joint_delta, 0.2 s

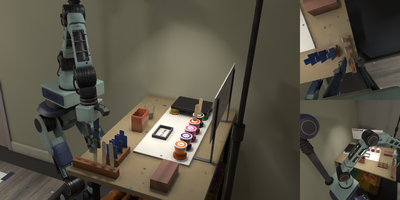R joints 28 38 -3 86 6 54 -51, 527 -279 125, 6 2 -100, 29 -96 0, 26. Torso joints 328. Base. Camera 1317 -922 775, -57 71 -41, 77 64 2

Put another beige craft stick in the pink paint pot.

R499506501509500482500500 B500500500
